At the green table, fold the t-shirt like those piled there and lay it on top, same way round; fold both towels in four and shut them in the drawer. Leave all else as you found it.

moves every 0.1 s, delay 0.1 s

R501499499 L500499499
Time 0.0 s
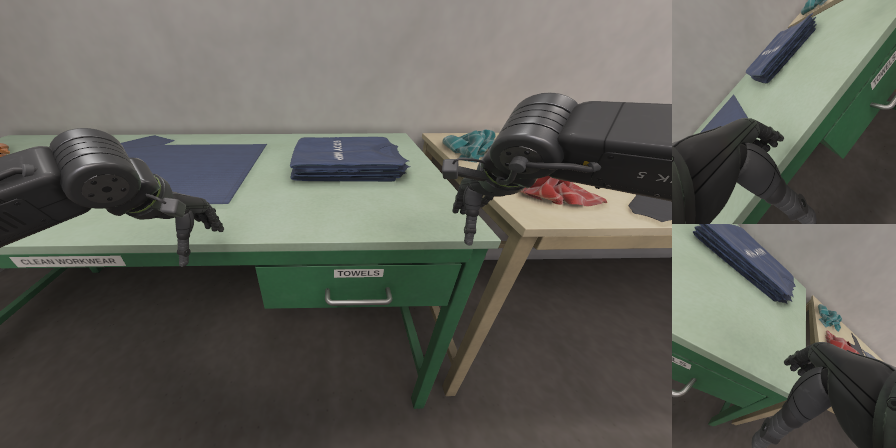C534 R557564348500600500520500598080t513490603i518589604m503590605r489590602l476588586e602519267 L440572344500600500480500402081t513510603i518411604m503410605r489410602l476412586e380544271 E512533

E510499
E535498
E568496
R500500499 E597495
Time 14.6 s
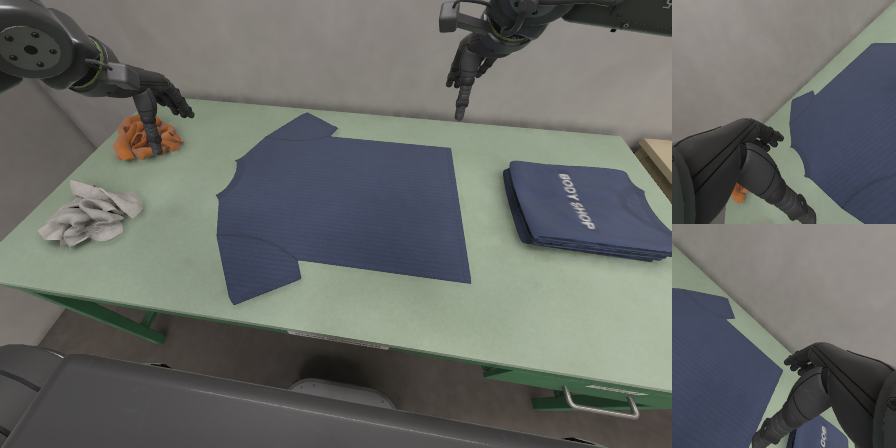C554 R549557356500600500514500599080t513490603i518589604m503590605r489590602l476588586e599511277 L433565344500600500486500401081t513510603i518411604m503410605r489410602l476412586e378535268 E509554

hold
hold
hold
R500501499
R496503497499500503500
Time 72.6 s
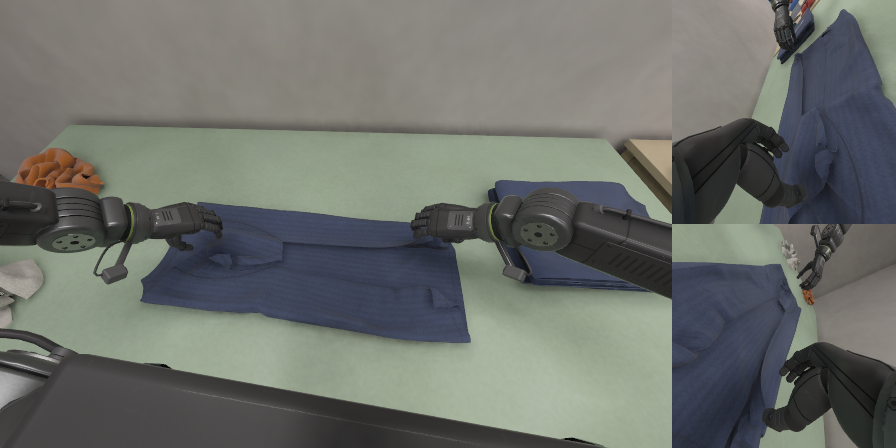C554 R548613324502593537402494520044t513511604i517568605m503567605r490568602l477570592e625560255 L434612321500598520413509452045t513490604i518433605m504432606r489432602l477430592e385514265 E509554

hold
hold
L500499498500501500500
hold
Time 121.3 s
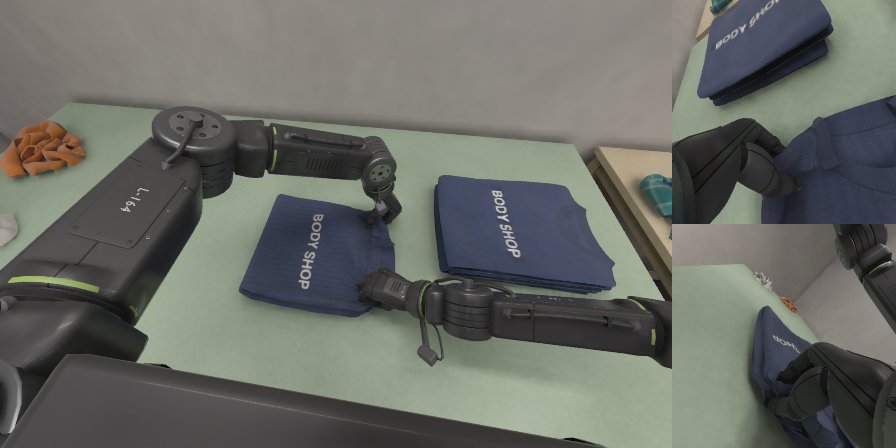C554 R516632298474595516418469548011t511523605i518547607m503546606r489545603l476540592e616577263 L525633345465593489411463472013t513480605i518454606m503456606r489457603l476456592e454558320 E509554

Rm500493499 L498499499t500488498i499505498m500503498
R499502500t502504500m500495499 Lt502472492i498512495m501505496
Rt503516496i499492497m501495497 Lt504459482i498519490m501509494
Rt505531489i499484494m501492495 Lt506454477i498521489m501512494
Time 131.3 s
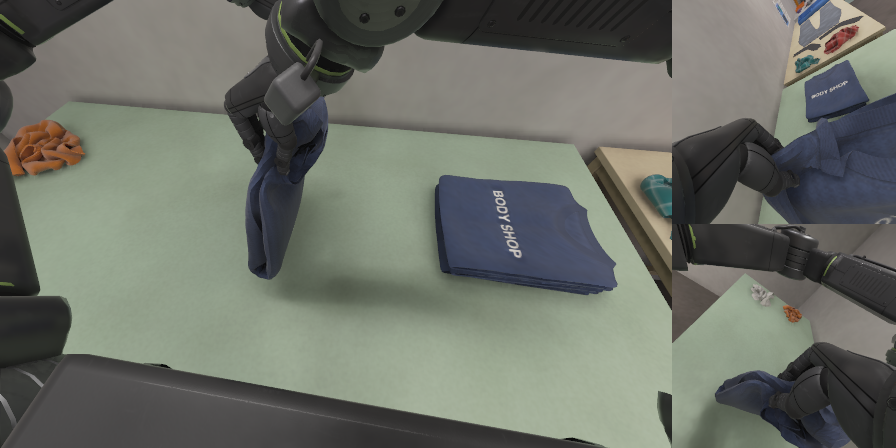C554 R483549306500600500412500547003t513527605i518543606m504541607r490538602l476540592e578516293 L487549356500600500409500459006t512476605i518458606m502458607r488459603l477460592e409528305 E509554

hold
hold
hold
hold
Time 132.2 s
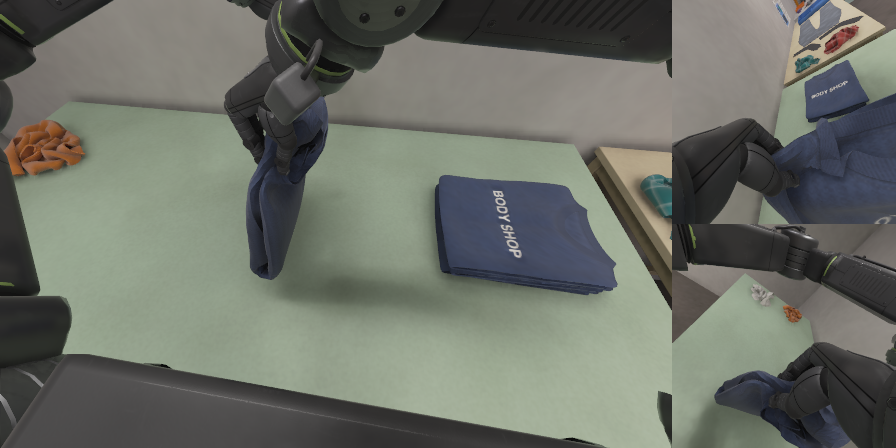C554 R483549306500600500412500547003t513527605i518543606m504541607r490538602l476540592e578516293 L487549356500600500409500459006t512476605i518458606m502458607r488459603l477460592e409528305 E509554

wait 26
B501494499
B503483496
B505470494
B506459491
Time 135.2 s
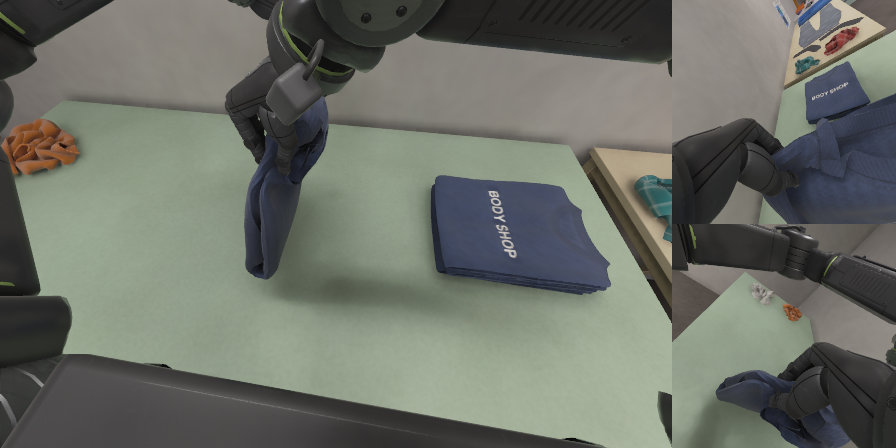C554 R484549307501600500412500547003t513527605i518543606m504541607r490538602l476540592e579516293 L488549356501600500409501459006t512476605i518458606m502458607r488459603l477460592e410528305 E509554

B507450489
B508443487
B509438487
B509436486
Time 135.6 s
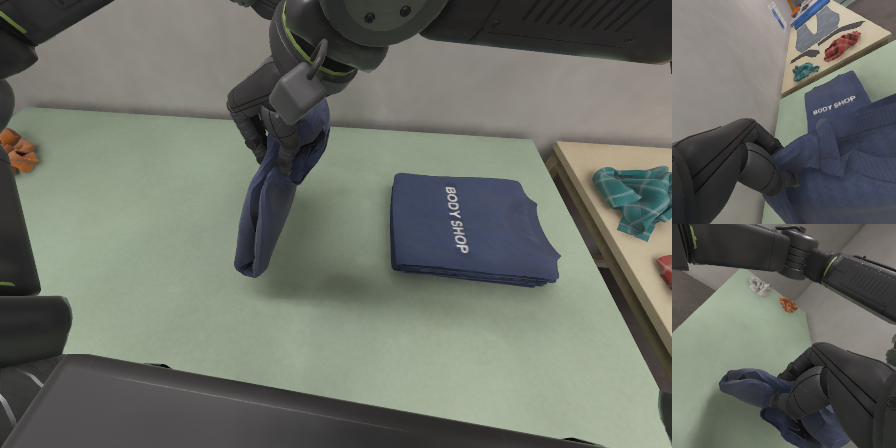C554 R483549306500600500412500547003t513527605i518543606m504541607r490538602l476540592e575516293 L488549356500600500409500459006t512476605i518458606m502458607r488459603l477460592e406527304 E509554

B509436486
B509439486
B508444488
B507452490
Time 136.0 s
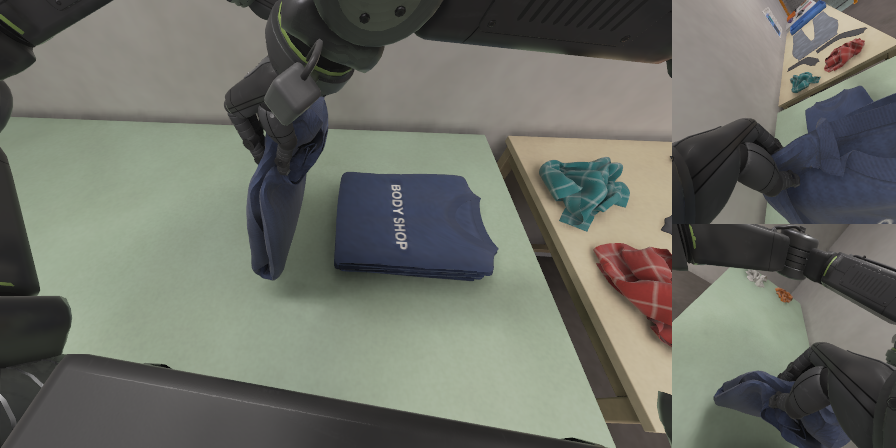C554 R483549306500600500412500547003t513527605i518543606m504541607r490538602l476540592e574516293 L487549356500600500409500459006t512476605i518458606m502458607r488459603l477460592e405528304 E509554

B506461492
B504473494
B502485496
hold
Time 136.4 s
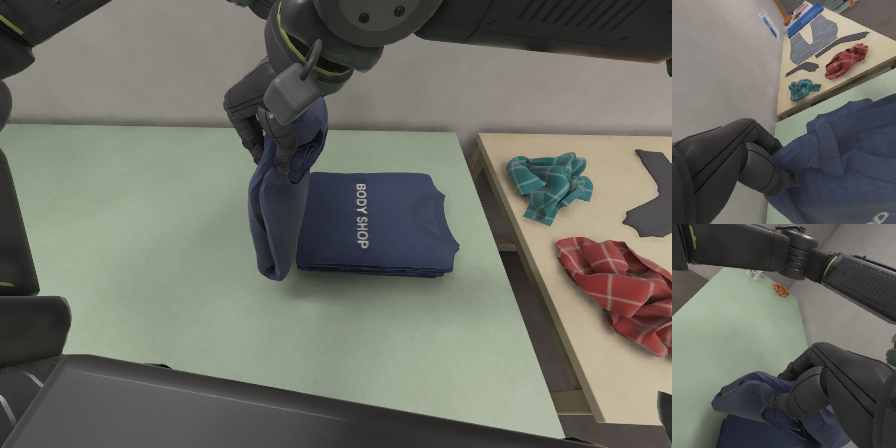C554 R482549306499600500412499547003t512527605i518543606m504541607r490538602l476540592e575516293 L487549356500600500409500459006t512476605i518458606m502458607r488459603l477460592e406527304 E509554

hold
hold
hold
hold
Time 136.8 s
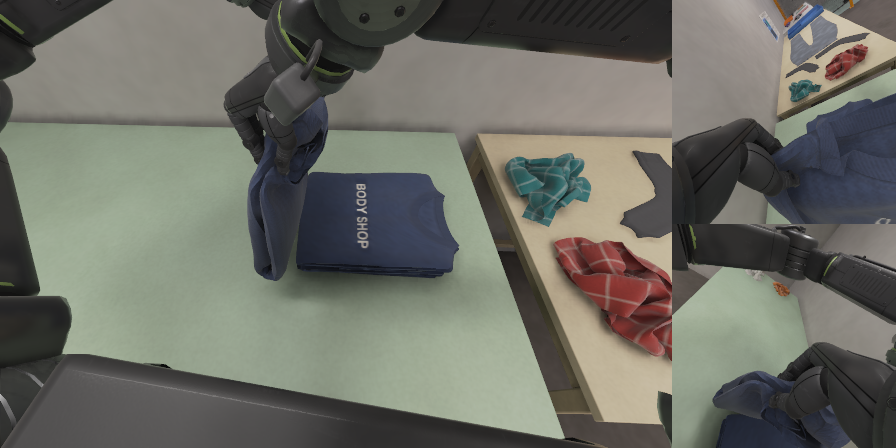C554 R483549306500600500412500547003t512527605i518543606m504541607r490538602l476540592e579516293 L487549356500600500409500459006t512476605i518458606m502458607r488459603l477460592e410527305 E509554

hold
hold
hold
hold
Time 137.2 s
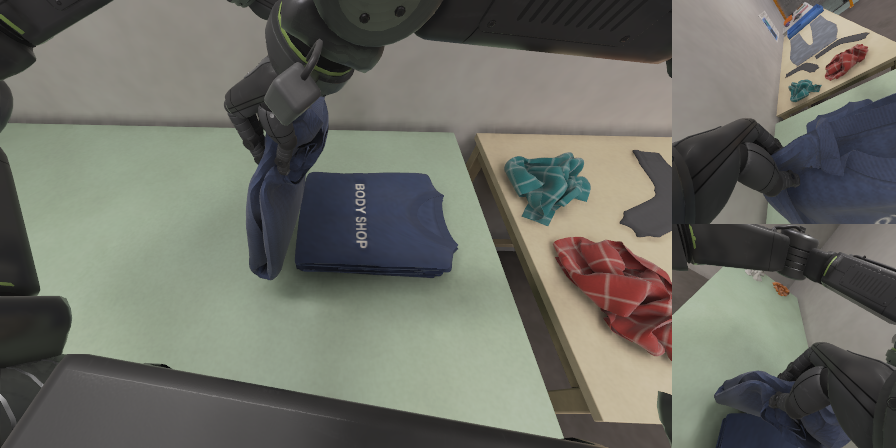C554 R483549306500600500412500547003t512527605i518543606m504541607r490538602l476540592e578516293 L487549356500600500409500459006t512476605i518458606m502458607r488459603l477460592e409528305 E509554

hold
hold
hold
hold
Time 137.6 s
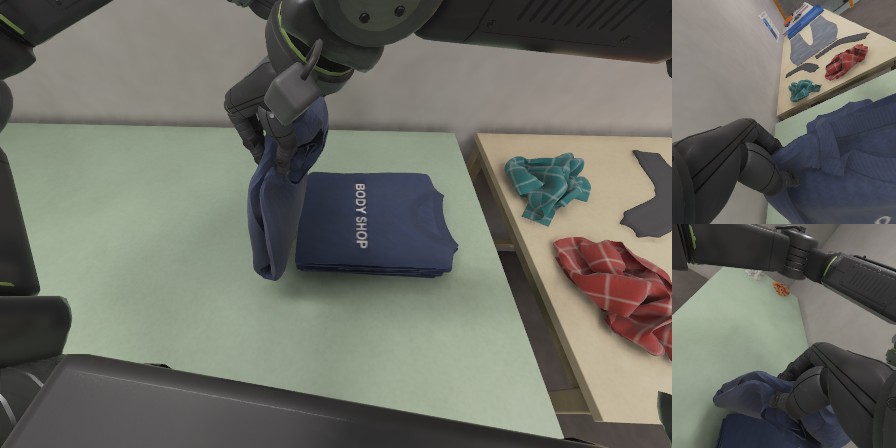C554 R483549306500600500412500547003t512527605i518543606m504541607r490538602l476540592e578516293 L487549356500600500409500459006t512476605i518458606m502458607r488459603l477460592e409528305 E509554

hold
hold
hold
hold
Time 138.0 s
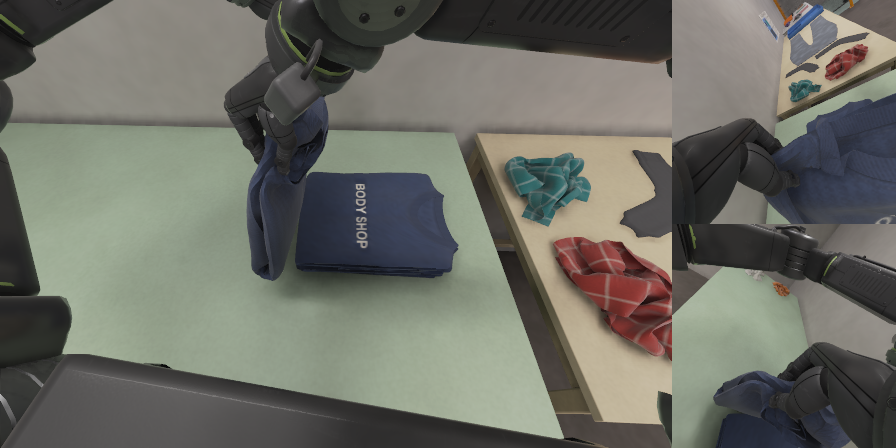C554 R483549306500600500412500547003t512527605i518543606m504541607r490538602l476540592e578516293 L487549356500600500409500459006t512476605i518458606m502458607r488459603l477460592e409528305 E509554

hold
hold
hold
hold
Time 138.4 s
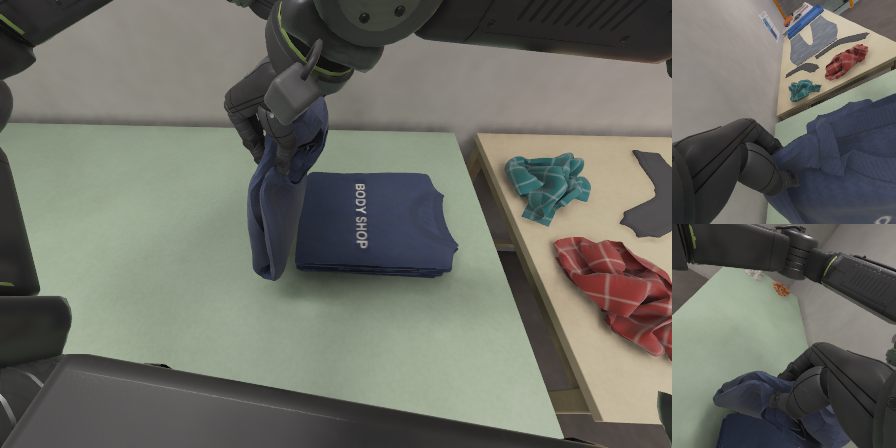C554 R483549306500600500412500547003t512527605i518543606m504541607r490538602l476540592e578516293 L487549356500600500409500459006t512476605i518458606m502458607r488459603l477460592e409528305 E509554

hold
hold
hold
hold
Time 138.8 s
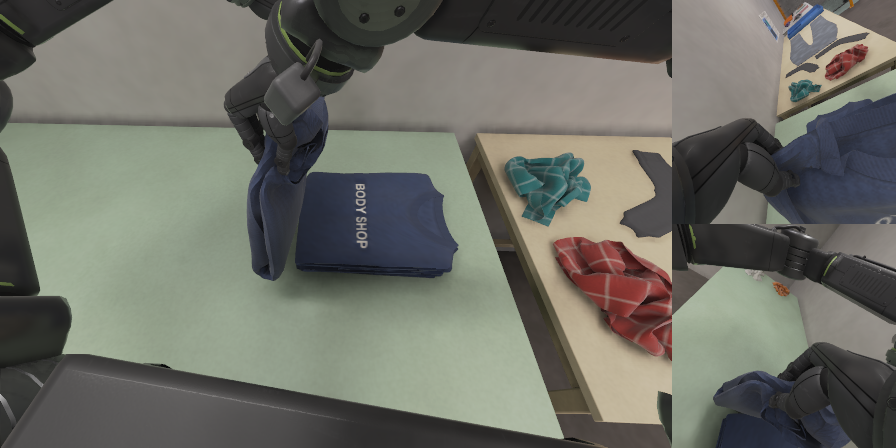C554 R483549306500600500412500547003t512527605i518543606m504541607r490538602l476540592e578516293 L487549356500600500409500459006t512476605i518458606m502458607r488459603l477460592e409528305 E509554

hold
hold
hold
hold
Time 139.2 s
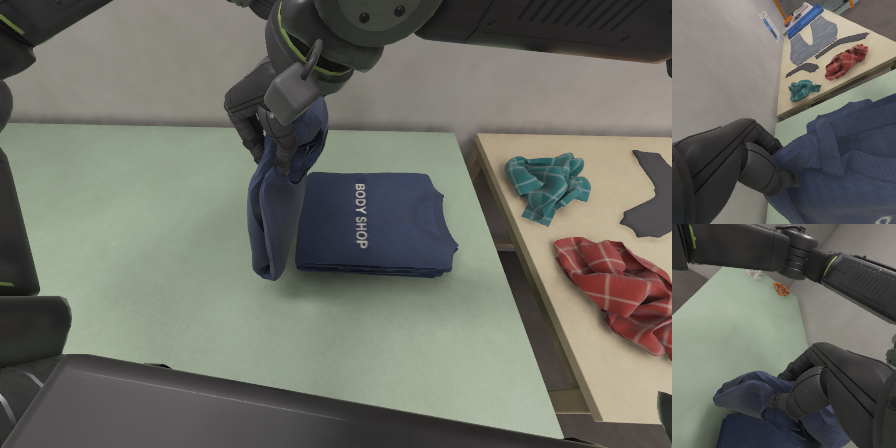C554 R483549306500600500412500547003t512527605i518543606m504541607r490538602l476540592e578516293 L487549356500600500409500459006t512476605i518458606m502458607r488459603l477460592e409528305 E509554

hold
hold
hold
hold
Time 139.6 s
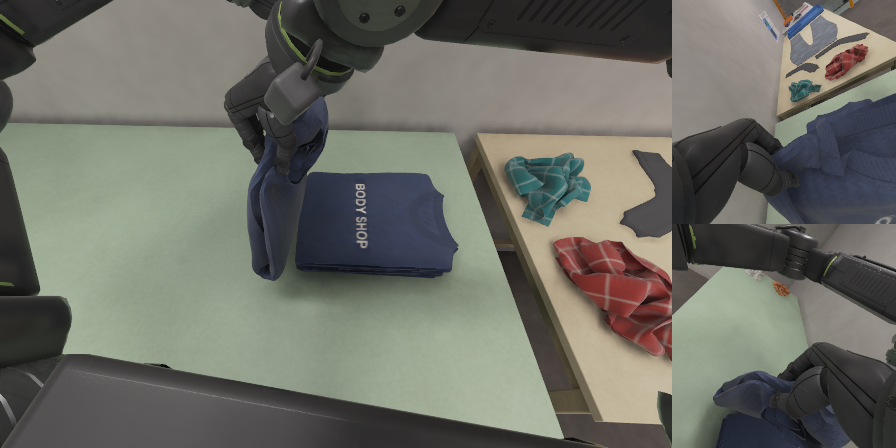C554 R483549306500600500412500547003t512527605i518543606m504541607r490538602l476540592e578516293 L487549356500600500409500459006t512476605i518458606m502458607r488459603l477460592e409528305 E509554

hold
R502500507500499500500 L501500507500499500500
R503501516500498500500 L500501516500498500500
R504503523 L500503523
R505504525500498500500 L500504525501497500500
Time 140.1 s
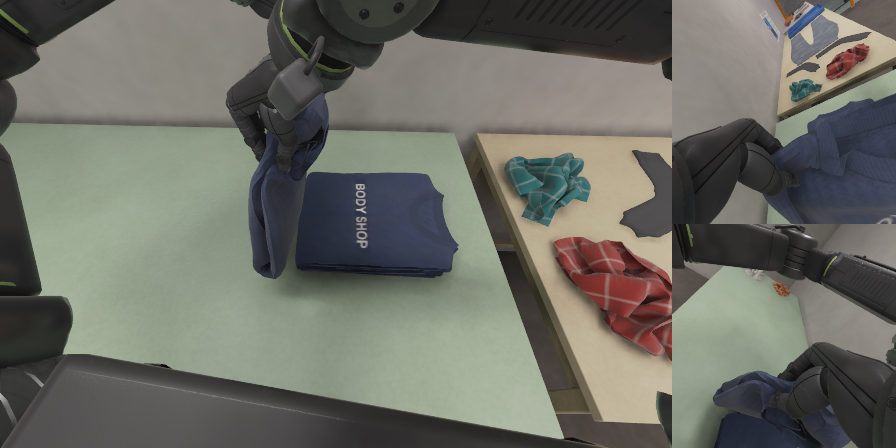C554 R483549309500600500411500546003t512527605i518543606m504541607r490538602l476540592e578517294 L487549358500600500409500459006t512476605i518458606m502458607r488459603l477460592e410528306 E509554

R504506523500497500500 L501505524501497500500
R504506521 L500506522501497500500
R504507518500497500500 L500506519501497500500
R504508516500497500500 L501508516501497500500
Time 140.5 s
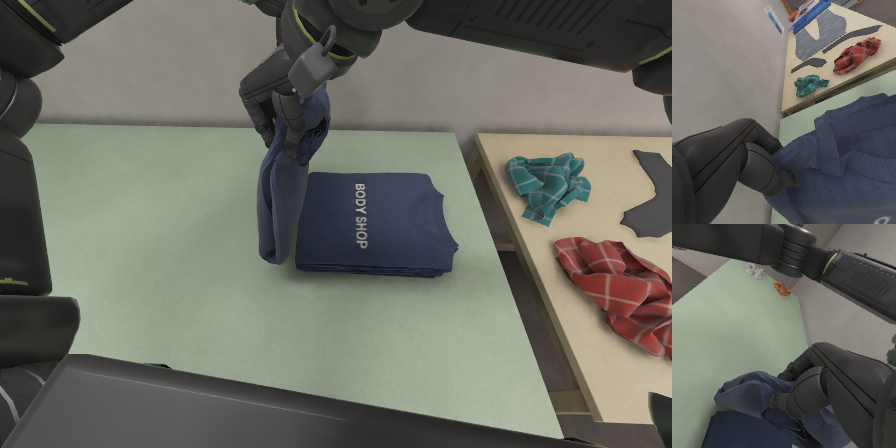C554 R484551316500600500410500544003t513527605i518543606m504541607r490538602l476540592e578521295 L487551366500600500410500456006t512476605i518458606m502458607r488459603l477460592e414529308 E509554

R504509513500497500500 L501509513501497500500
R504510510 L501509510
R504511507 L501510507501498501500
R504512505501499500500 L502512505
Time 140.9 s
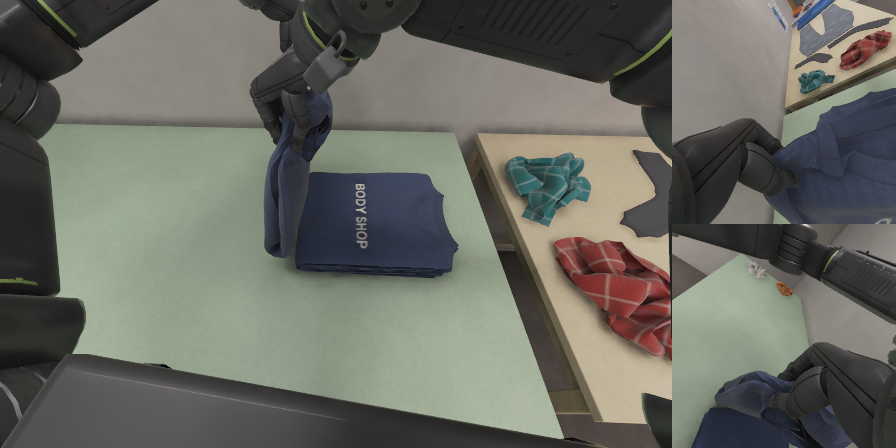C554 R485554321500600499409500541003t513527605i518543606m504541607r490538602l476540592e578524296 L487554371500600500412500453006t512476605i518458606m502458607r488459603l477460592e416530309 E509554

R504514504 L504515503
R504516503e504508501 L505516502e504505503
R504518502e505508501 L506517501e504505503
R505518501 L506517501e503506503
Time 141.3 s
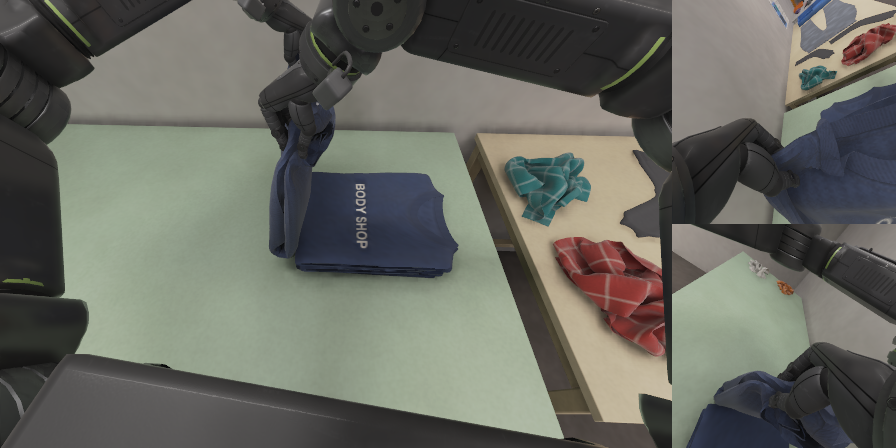C554 R486558323500600500408500540003t513527605i518543606m504541607r490538602l476540592e579527297 L487559372500600500412500452006t512476605i518458606m502458607r488459603l477460592e417532310 E509554

R506517500 L507517499e504506504
R508516499 L509516499
R510515498 L511515498
R513514498 L513514498
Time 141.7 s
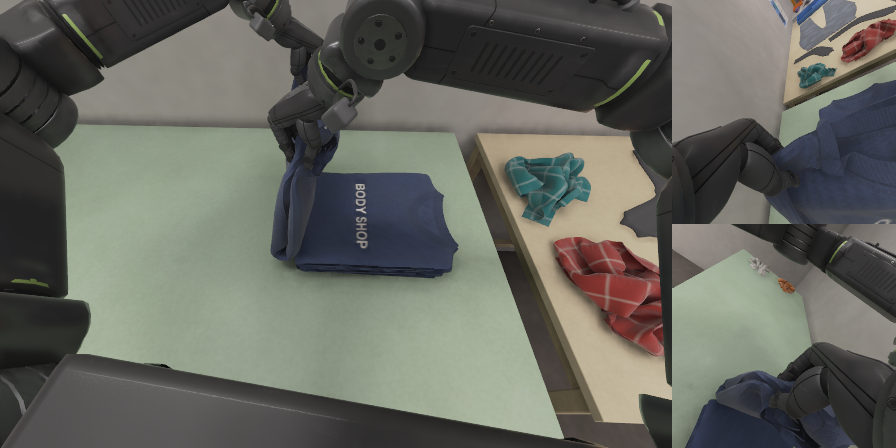C554 R487564324500600500408500540003t513527605i518543606m504541607r490538602l476540592e581529297 L489564373500600501412500452006t512476605i518458606m502458607r488459603l477460592e417533311 E509554

R515514498 L516514498500500499500
R518514498 L518514498
R520514498 L519513498
R520513497 L519512498
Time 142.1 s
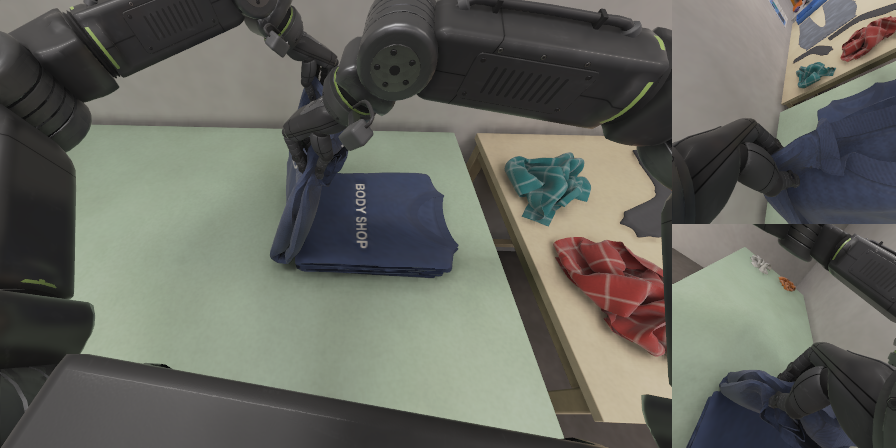C554 R492569324500600500408500540003t513527605i518543606m504541607r490538602l476540592e585532296 L494569373500600500412500453006t512476605i518458606m502458607r488459603l477460592e419535312 E509554

R515509498499500500500 L515508498
R509504498
hold
hold
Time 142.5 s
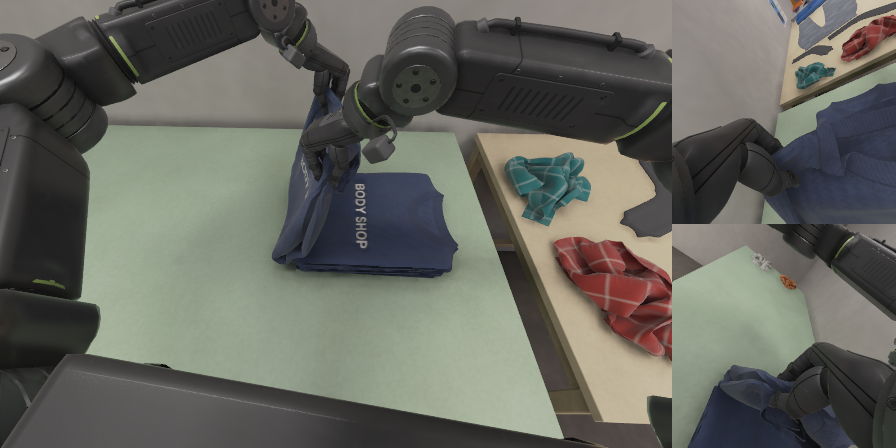C554 R496572324500600500408500540003t513527605i518543606m504541607r490538602l476540592e589535294 L498572373500600500412500453006t512476605i518458606m502458607r488459603l477460592e422537314 E509554

hold
hold
hold
hold
hold
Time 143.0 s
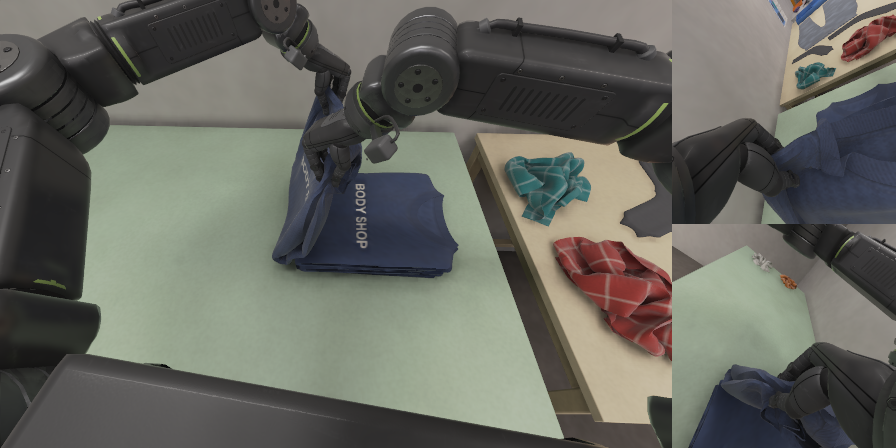C554 R497572324500600500408500540003t513527605i518543606m504541607r490538602l476540592e590535294 L499572373500600500412500453006t512476605i518458606m502458607r488459603l477460592e422537314 E509554

hold
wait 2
R505493498 L505493499
R509488498 L509488498
R513484498 L513484498
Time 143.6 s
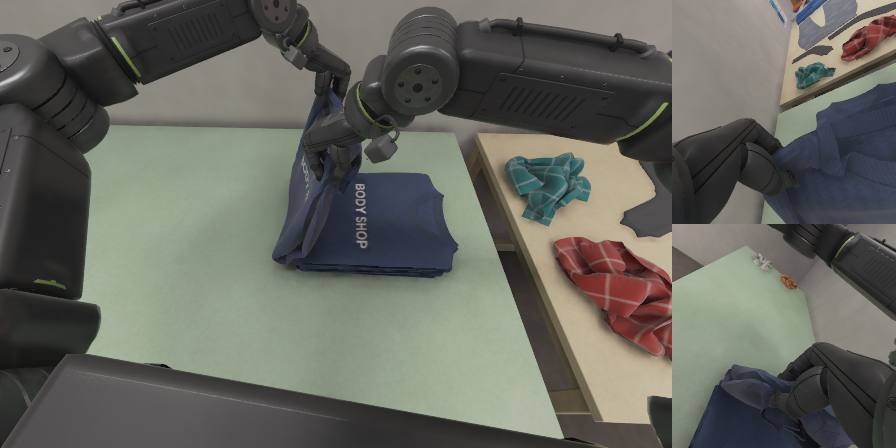C554 R497572324500600500408500540003t513527605i518543606m504541607r490538602l476540592e590535294 L499572373500600500412500453006t512476605i518458606m502458607r488459603l477460592e422537314 E509554

R515485498 L515485498
R516488498 L516487498
R516491498 L517490498
R517493498e513498491 L517493498e516493503
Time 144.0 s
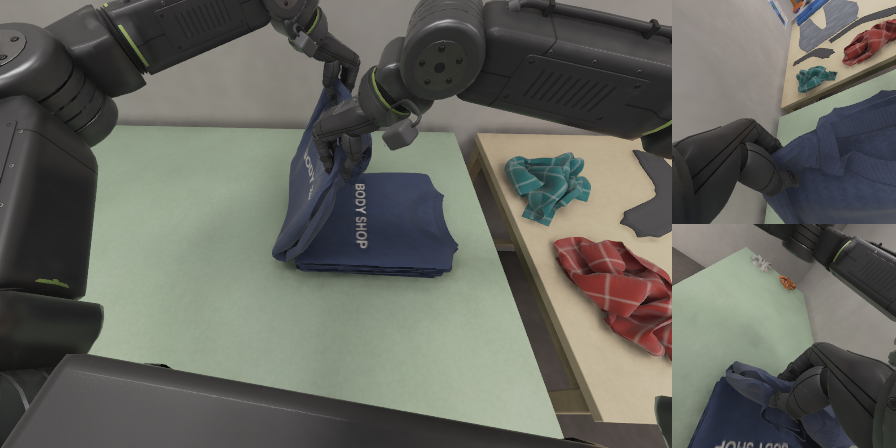C554 R501568323500600500408500540003t513527605i518543606m504541607r490538602l476540592e593534292 L503568373500600500412500453006t512476605i518458606m502458607r488459603l477460592e426535315 E509554

R517496498 L518496498
R518500498 L518499498
R519504498 L519503498
R520510498 L519509498
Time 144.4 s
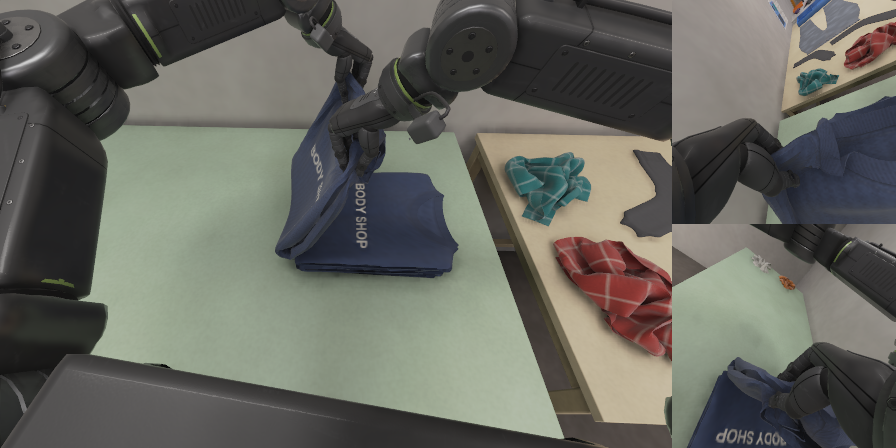C554 R506566323500600500408500540003t513527605i518543606m504541607r490538602l476540592e597533289 L509566372500600500412500453006t512476605i518458606m502458607r488459603l477460592e430533316 E509554

R521515498 L521515498
R521519498 L521519498
R521522498 L521522498
R521524497 L521524498
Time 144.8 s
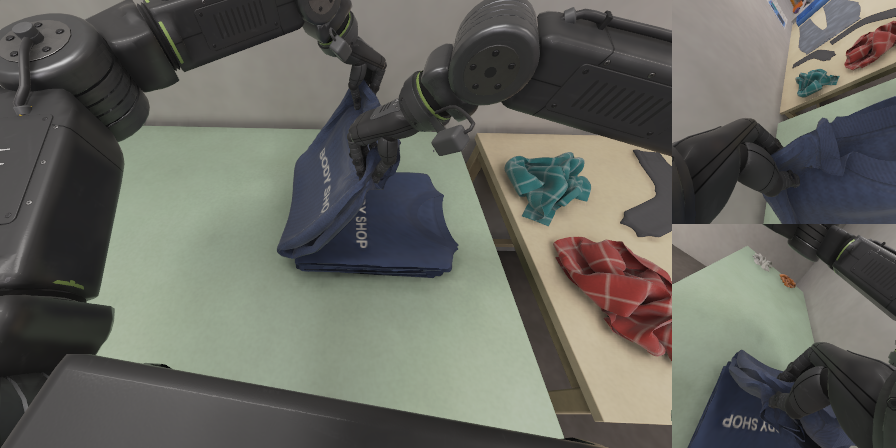C554 R513570323500600500408500540003t513527605i518543606m504541607r490538602l476540592e602537286 L515570372500600500412500453006t512476605i518458606m502458607r488459603l477460592e435534317 E509554

R520524497 L521524497
R520524498 L520525498
R520524498 L519524498
R519524498e514512487 L518524498
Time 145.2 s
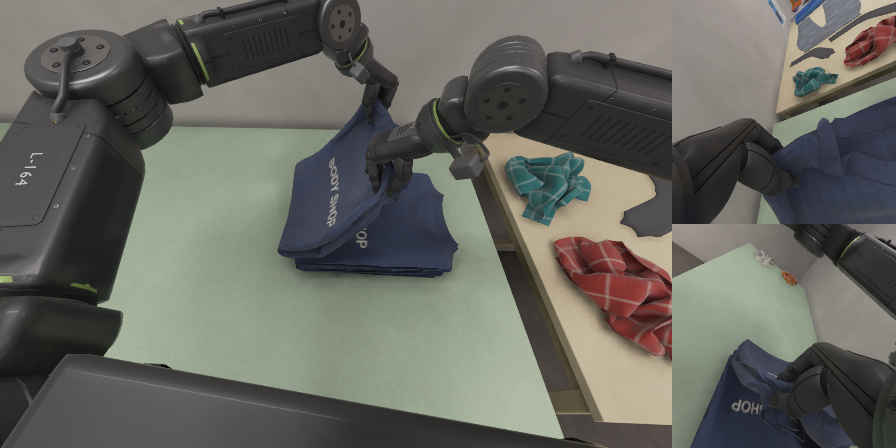C554 R519578323500600500408500540003t513527605i518543606m504541607r490538602l476540592e607542282 L521578372500600500412500453006t512476605i518458606m502458607r488459603l477460592e440538318 E509554

R519525498e513512487 L519524498
R518525498e513513487 L518525498
R518526498e512513487 L518526497
R517526498 L517526498
